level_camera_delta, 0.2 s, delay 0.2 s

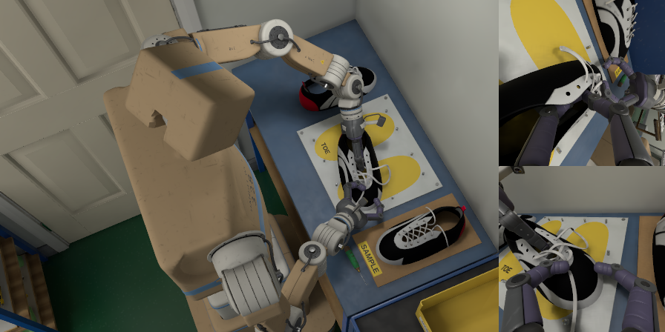R 144 1617 638, 55 45 70, 68 25 -69, 34, tips 0 -26 129, 0 25 131. L 121 1600 717, 14 73 -67, -14 -66 -74, 0, tips 0 6 146, 0 -4 147. Base. Camera 1660, -11 90 41, 99 12 0

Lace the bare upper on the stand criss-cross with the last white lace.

R500503500499500500499t500500502i500500500 L498472504510481526500t500480489i500529481 B500500500
